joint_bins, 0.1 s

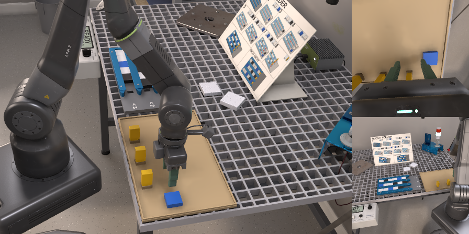R joints 41 30 113 3 37 -17, 283 -273 915, 2 3 -100, -45 -89 -3, 52. Torso joints 482. Camera -274 -863 1771, 53 56 -63, 76 -65 6

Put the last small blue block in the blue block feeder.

135 130 125 126 130 122 120 128
